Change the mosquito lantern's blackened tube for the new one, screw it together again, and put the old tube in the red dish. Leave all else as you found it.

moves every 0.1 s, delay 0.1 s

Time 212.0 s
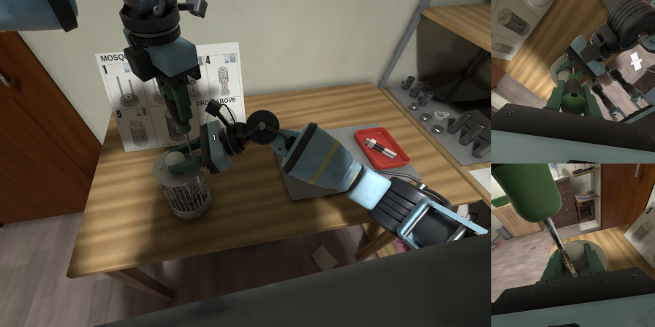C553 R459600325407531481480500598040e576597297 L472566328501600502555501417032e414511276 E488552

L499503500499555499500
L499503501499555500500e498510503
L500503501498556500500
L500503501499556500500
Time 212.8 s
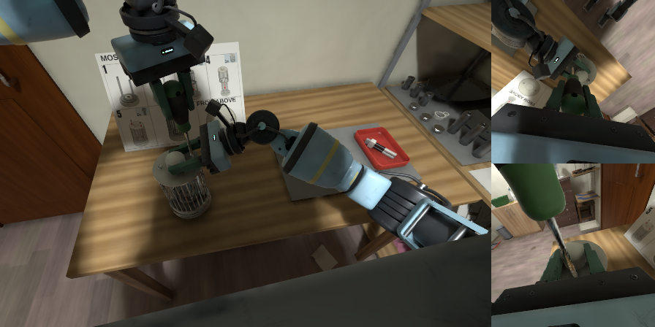C553 R459600325407531481480500598040e576597297 L471566329501600499412500453032e413519279 E488552

L500503501499551500500
L500503501499533500500
hold
hold
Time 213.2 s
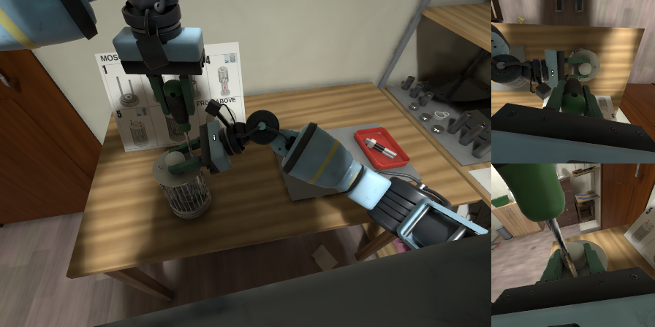C553 R459600325407531481480500598040e576597297 L471566329500600498400500500032e414522280 E488552

L500503500500501500500
L500502500500500500500
L499498500500494500500
L499493500500485500500
L499493500500469500500e499490497
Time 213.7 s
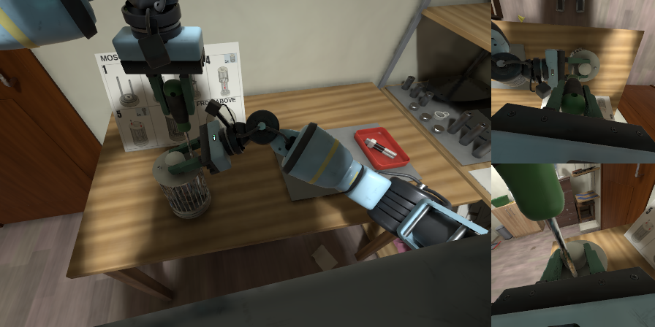C553 R459600325407531481480500598040e576596297 L471564329500600498401500489032e414521280 E488552

L500497499501454500500e500488496
L500500499501447500500
L499500500500445500500
L500500500500445499500
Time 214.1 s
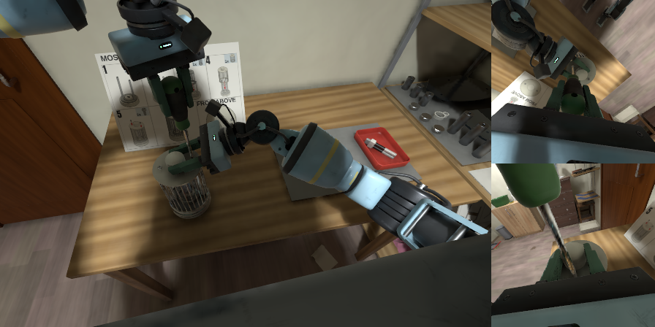C553 R459600325407531481480500598040e576596297 L471564328501600499436500423032e413517278 E488552

L500501499501446499500
L500500499500446500500e500490496
L500500500500446500500
L501500500500446500500
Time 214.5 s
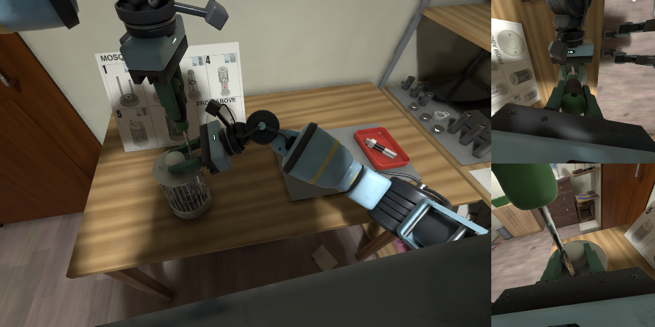C553 R459600325407531481480500598040e576596297 L471564328502600500515500401032e413513277 E488552

L501501499500446500500e502489496
L500500500501446500500
L500500500501446500500
L501501500500446500500e506488496
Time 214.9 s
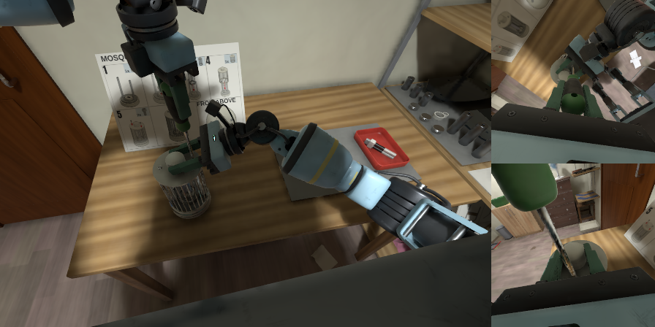C553 R459600325407531480480500598040e576597297 L471564328501600502583500444032e414509275 E488552

L501500500500446500500
L500499501500445500500
L500499501500446500500
L500501501500446500500
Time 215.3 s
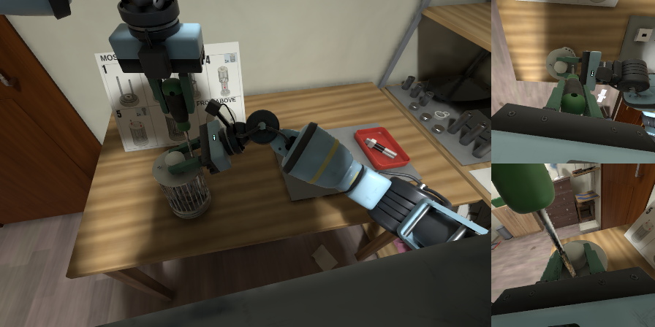C553 R459600325407531480480500598040e576596297 L472564328500600501597500523032e417504273 E488552

L500500501500445501500e510486495
L499500501500446501500
L500500501501446500500
L499501501501445500500
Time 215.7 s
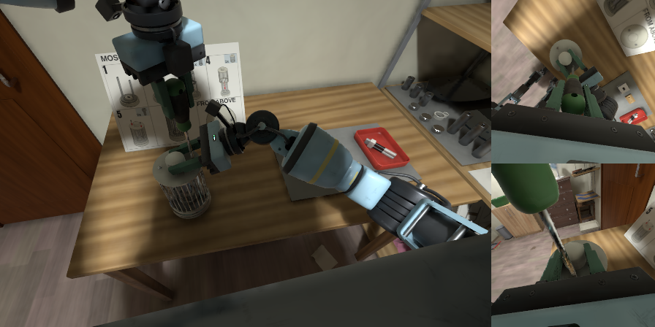C553 R459600325407531480480500598040e576597297 L472564329499600501548500588032e421498272 E488552

L499501501500450500500
L500504500500469500500
L500507500500493500500
L500505500500522500500e491513506
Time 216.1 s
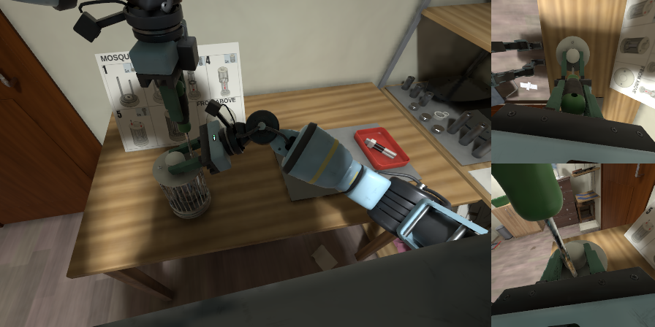C553 R459600325407531481480500598040e576597297 L472566329499600501503500600032e424496271 E488552

L500504500499544500500e488518508
L500504500499553500500e489515506
L500504499499555500500e491513505
L499504499499555499500
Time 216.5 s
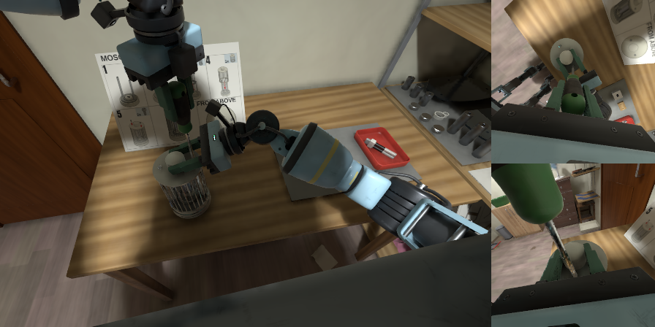C553 R459600325407531481480500598040e576597297 L472566329498600501569500573032e419502273 E488552

L499504499499556499500
L500504499499556500500
L500504499499555500500
L499504500499556499500e493511503
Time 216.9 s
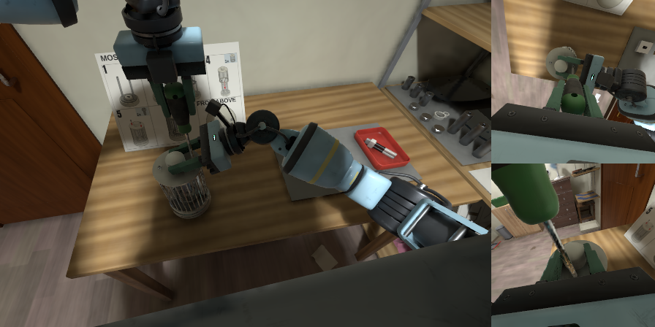C553 R459600325407531481480500598040e576596297 L472565328499600502600501498032e415508275 E488552

L499504500499556499500
L500504500499555500500
L500504500499556500500
L499503500499556499500
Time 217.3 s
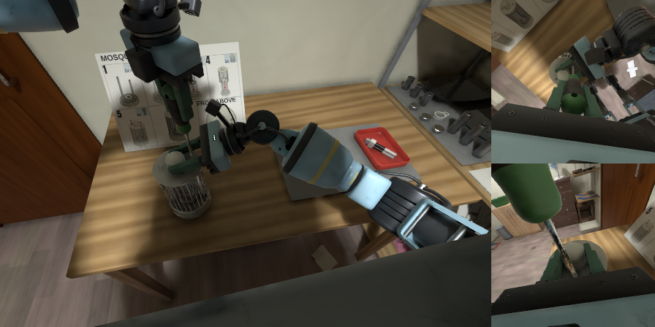C553 R459600325407531481480500598040e576596297 L472566328500600502565501424032e414512276 E488552

L499503500498555499500
L499503500499555500500e499508503
L499503500499554500500e499504501
L499503501499554500500
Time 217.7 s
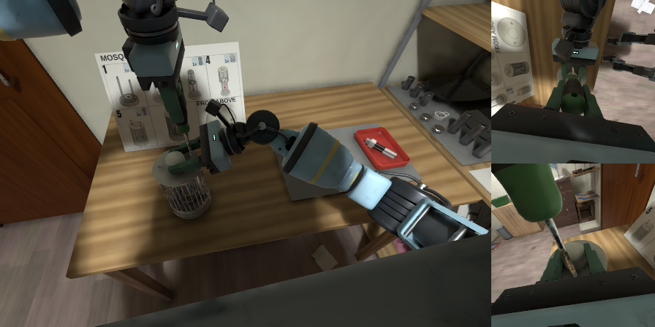C553 R459600325407531481480500598040e576596297 L471566328501600501489501401032e413515277 E488552

L500503501499555500500
L500503501499555500500e502508504
L500503501499555500500
L500503501499555500500
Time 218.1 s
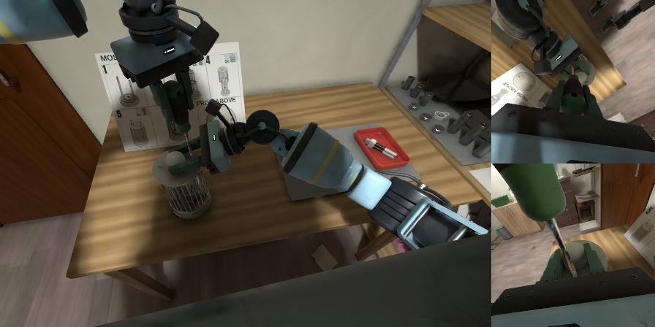C553 R459600325407531481480500598040e576596297 L471566329501600499419500441032e413519279 E488552

L500503501499553500500
L500503501500535500500
L500503500500513500500
L500503500500503500500
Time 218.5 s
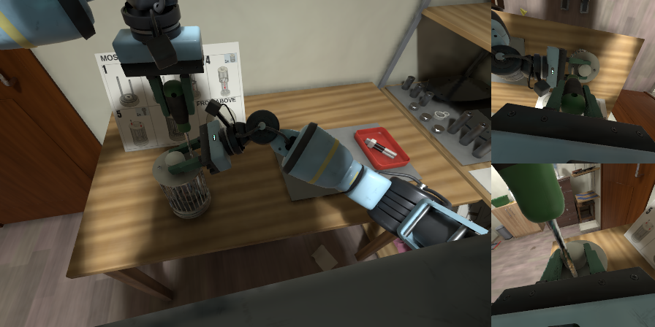C553 R459600325407531481480500598040e576596297 L471566329500600499401500488032e413521280 E488552

hold
hold
L499498501500495500500
L499493501500486500500
L499493500500470500500e500491498
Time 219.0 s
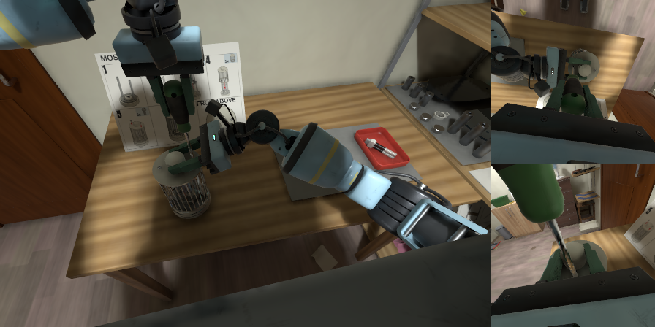C553 R459600325407531481480500598040e576596297 L471565329500600498402500482032e413520279 E488552

L500498499500455500500e499491497
L500500499500447500500
L500500499500446500500
L500500499501446499500e498491496
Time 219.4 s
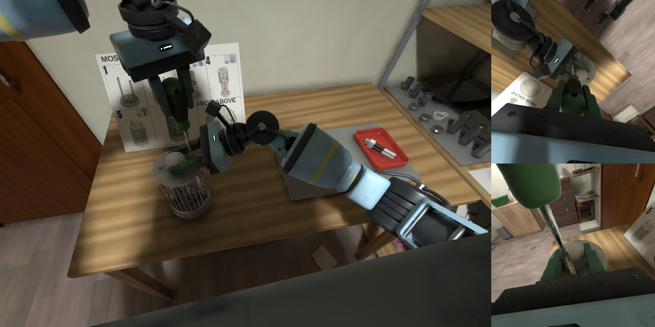C553 R459601325407531481480500598040e576597297 L471565329501600499436499423032e413518278 E488552

L500500500501446500500
L500500500500446500500
L501499500500446500500e501490496
L500501500500445500500
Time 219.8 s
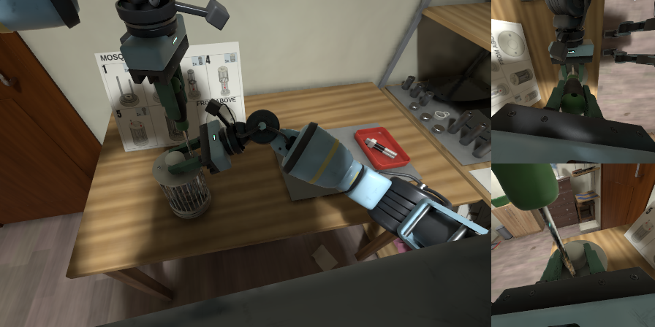C553 R459600325407531481480500598040e576596297 L471564328502600500514500401032e413513276 E488552

L501500500501445500500e503488496
L501501500501446500500
L500500500500446500500
L500500500500446500500e506486495
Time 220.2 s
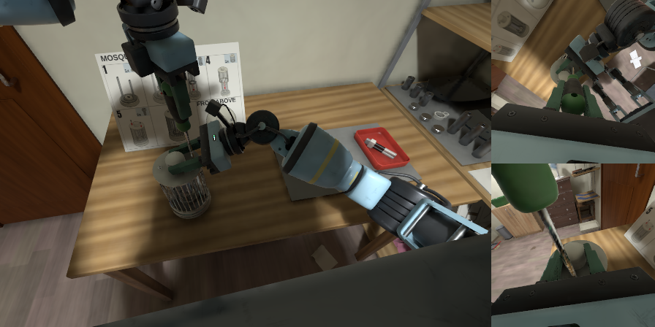C553 R459600325407531480480500598040e576597297 L472564328501600501583500444032e415508275 E488552

L500500500500446500500
L500500500500446500500
L500501501500446500500
L500500501501446501500
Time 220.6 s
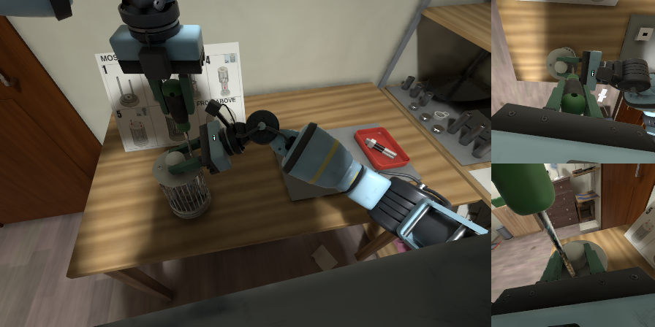C553 R459600325407531480480500598040e576596297 L472564328500600501597500523032e418503273 E488552

L500500501501446501500e510487495
L500500501500446500500
L499500501500446500500
L499500501500446500500
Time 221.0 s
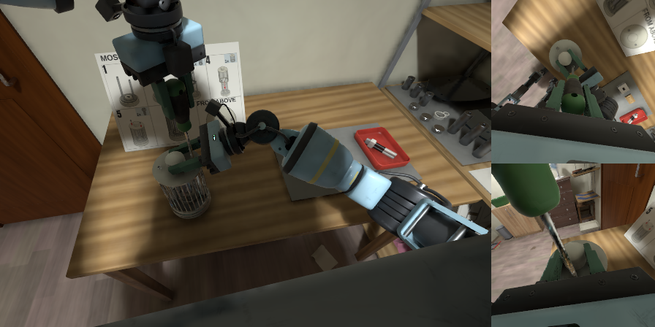C553 R459600325407531480480500598040e576596297 L472564329499600501548500588032e422498271 E488552

L500500501501448500500e511488495
L499504500500466500500
L500507500500491500500e498504502
L500507500500520500500e491513507
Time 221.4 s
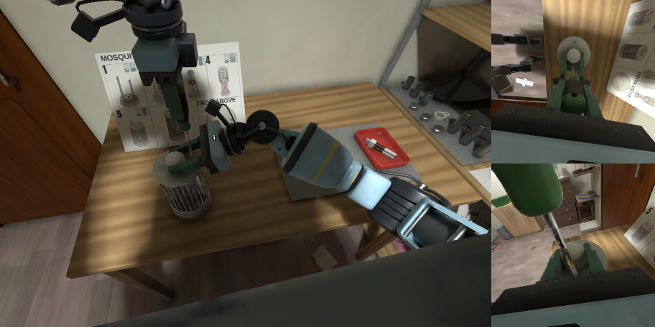C553 R459600325407531481480500598040e576597297 L472565329499600500489500599032e424496271 E488552

L500504500499543500500e488516507
L500504500499553500500e488515506
L500504499499555500500e489514505
L500504499499556499500e489513504
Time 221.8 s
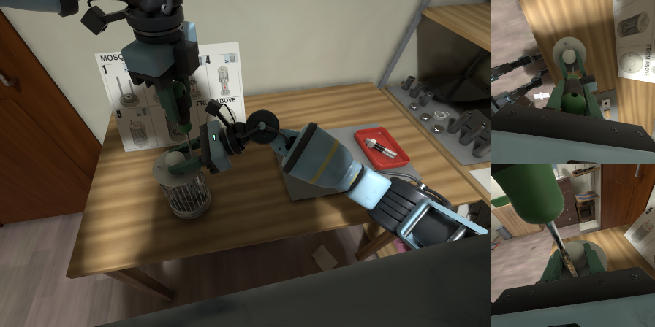C553 R459600325407531481480500598040e576597297 L472566329498600501549500587032e420501273 E488552

L500504499499556499500
L500504499499556500500
L500504499499556500500
L499504500498555499500
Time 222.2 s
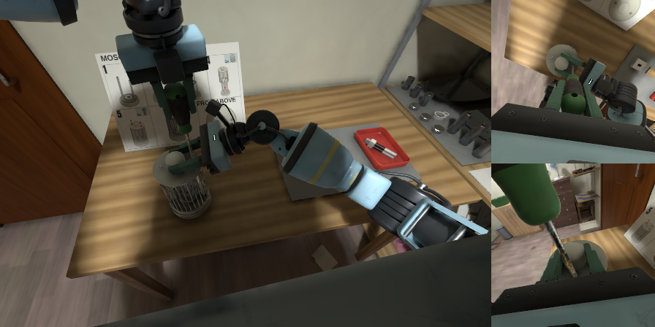C553 R459600325407531481480500598040e576597297 L472566328499600503598500522032e416506275 E488552

L499504500498555499500
L499504499499555500500e494511503
L499503499499556500500e495509502
L499503500498556500500
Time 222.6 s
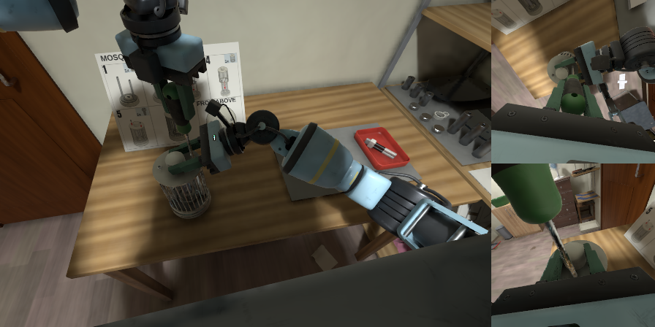C553 R459600325407531481480500598040e576597297 L472566328501600502582501443032e414511276 E488552

L499503500498556500500
L499503500499554500500
L499503500499554500500e498508502
L499503500499554500500e501503502
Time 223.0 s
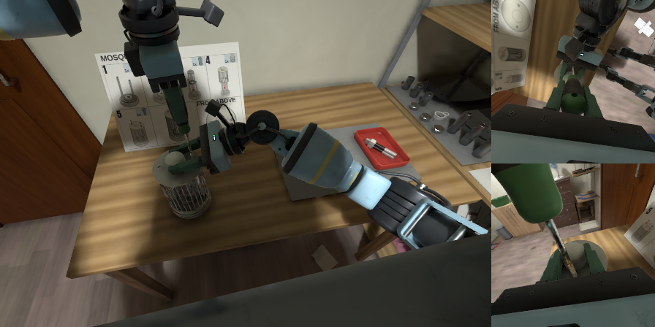C553 R459600325407531481480500598040e576597297 L471566328501600501514501401032e413515277 E488552

L499503501499556500500
L499503501499557500500
L500503501499556500500
L500503501499557500500
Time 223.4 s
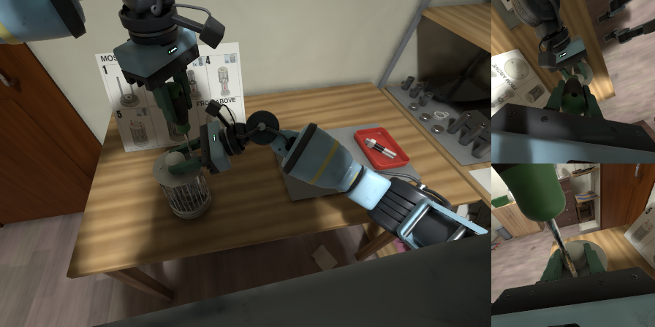C553 R459600325407531481480500598040e576597297 L471566329502600499437500422032e413519279 E488552

L500503501500556500500e502505503
L500503501500538500500
L500503501500516500500
hold
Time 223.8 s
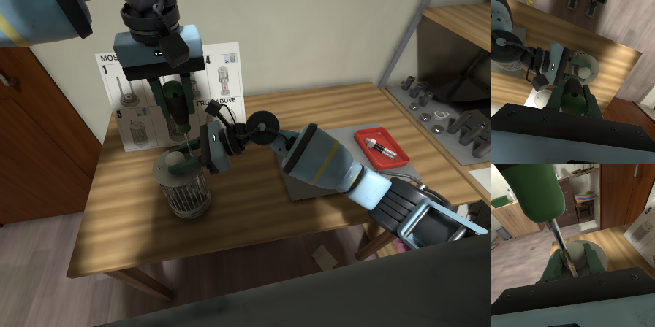C553 R459600325407531481480500598040e576597297 L471566329501600498404500473032e413520279 E488552

hold
L500503500500499500500
R500501500500499500526 L500501500501496500500
L500494500500496500500
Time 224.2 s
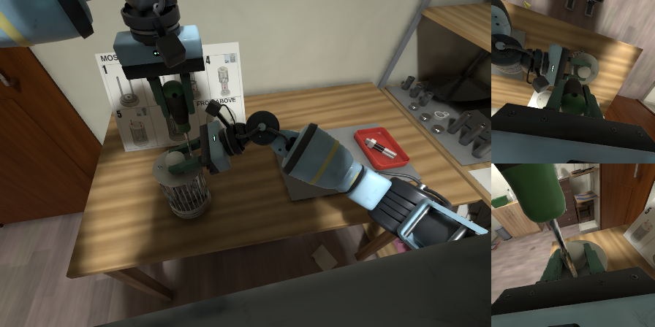C553 R459600325407531481480500598041e576597297 L471566329501600498404500472032e413520279 E488552

L500485501500497500500
L500472500500492500500
L500466500500483500500
L500477500500468500500
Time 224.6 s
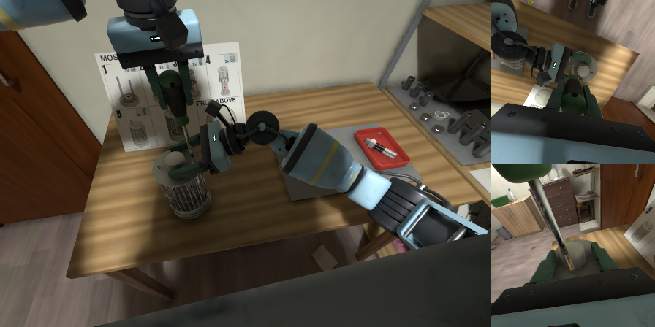C553 R459600325407531481480500598066e576597297 L471557328501600498408500461032e415514278 E488552

R501500500 L500493500501454500500
R505498501 L500500500501447500500
R511494502 L500500499500446500500e500489495
R521489504 L500500499500447500500
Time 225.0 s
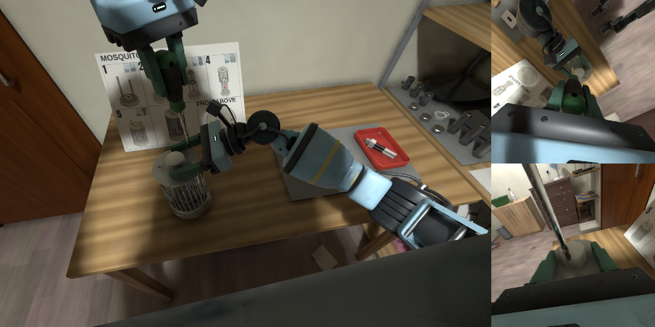C553 R461599325407531481480500598066e578596297 L471554328502600499455500411032e416510276 E488552

R531485505 L501500500500450500500
R538484504500500499500 L503503499500468498500
R541485503500500498500 L507506499501489495500
R543486501501499497500 L511511497501498490500
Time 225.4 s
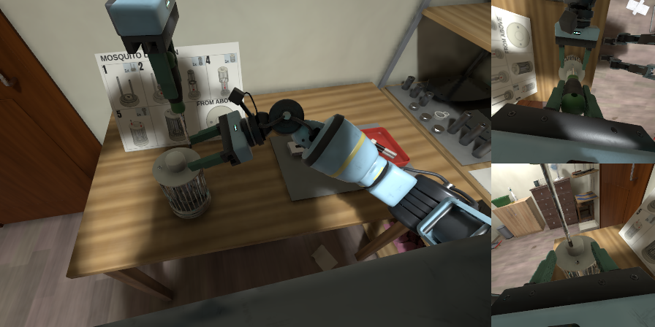C553 R475593327407532481480500598066e591593296 L472554328504600500512500401032e414509275 E488552

R545487499501499496500 L515515496501499487500
R546488498500500496500 L518517496502498485500
R547488498500500496500 L520517496502498484500
R548488498501499496500 L520517495502499483500e482519498
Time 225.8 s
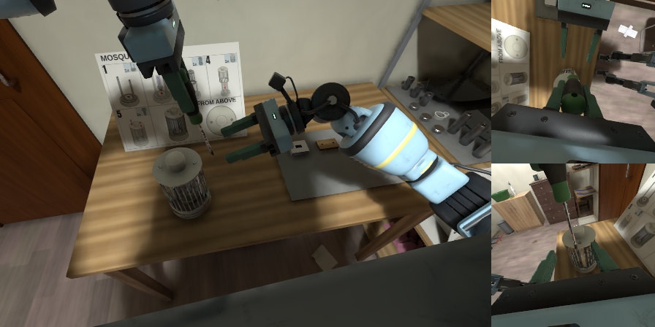C553 R495587327409538481480500598066e607586293 L479561327524597504514500401032e407517275 E488552

R547488498501499496500 L519517495502499483500e483518497
R545488498501500496500 L519516495502498484500e485520498
R542489498501500496500 L519516495502498483500
R531492498 L519516495502498483500
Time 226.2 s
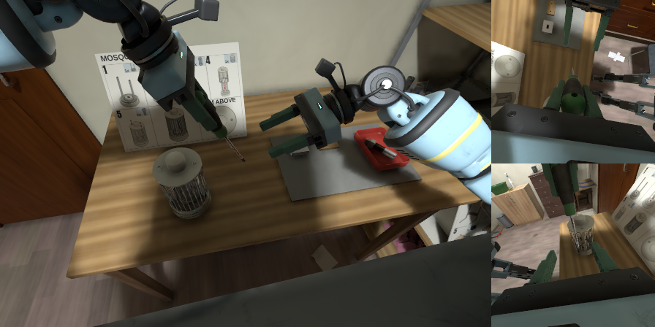C553 R516582326412544482480500598066e621579286 L488568325547588508517500401032e400526274 E488552

R520494499500500499500 L519515496502498484500
R509498500 L518516497502499486500
L519516497502499487500
L518516499501499492500
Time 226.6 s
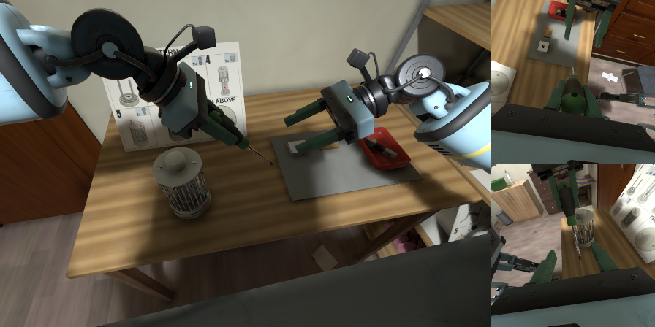C553 R524580326413545482480500598066e624576284 L497575324565575513520500402032e397536273 E488552

L517517501500500496500
L513513502
L508508501
L504503500
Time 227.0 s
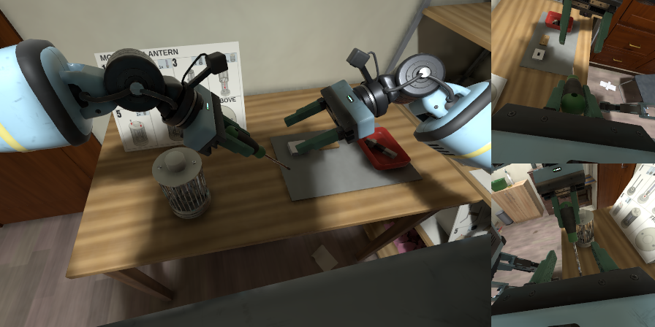C553 R523580326413545482480500598066e624576284 L503582324570571513520499402032e400540276 E488552

L501502500
hold
L500500500
hold
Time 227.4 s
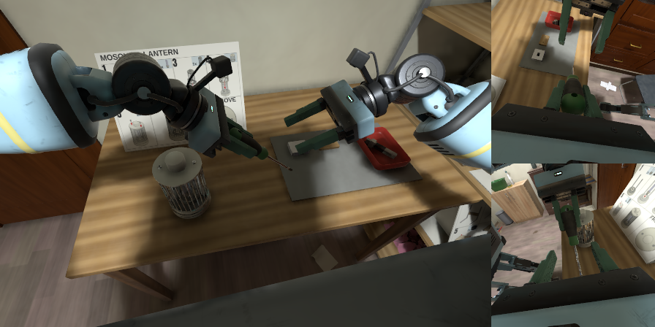C553 R523580326413545482480500598066e624576284 L504582324569571514520499402032e400541276 E488552

hold
R495503499500499500496
R489507497500499500493
R482511496500499500493
R477514495500499500493
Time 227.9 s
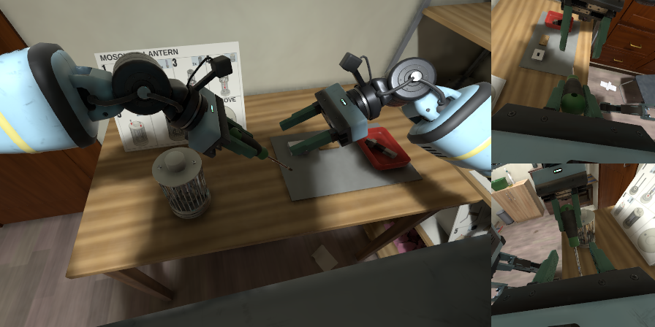C553 R519583325413545481479500598055e622579286 L504582324569571514520499402032e400541276 E488552

R476514495500500500495
R479512495
R482510496
R486508497
